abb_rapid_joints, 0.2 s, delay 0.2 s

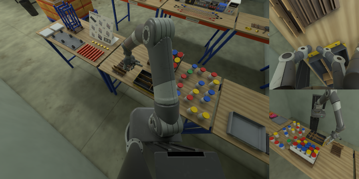R joints -11 45 14 92 -30 52 82, 622 203 109, 1 -3 -100, 45 -89 3, 12, tips 0 -19 176, 30 125 157, 0 17 178, -30 124 157. Torso joints 869. Base. Camera 3 157 858, 45 0 -89, 0 -100 0
MoveAbsJ [-11.0,45.2,13.5,92.0,-30.0,52.2,81.6], vmax, fine, tool0;
g_MoveTo 12.1;
Set_thumb [0.0,-18.7,175.6];
Set_index [30.3,124.8,156.9];
Set_middle [0.0,16.7,178.1];
Set_ring [-30.3,124.5,156.9];
Set_torso [869.4];
Set_base [0.0,0.0,0.0];

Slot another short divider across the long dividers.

MoveAbsJ [-14.3,54.3,17.9,75.4,-35.8,62.0,68.2], vmax, fine, tool0;
g_MoveTo 12.4;
Set_thumb [0.0,-18.4,175.6];
Set_index [30.3,124.5,157.2];
Set_middle [0.0,17.0,178.1];
Set_ring [-30.3,124.2,156.9];
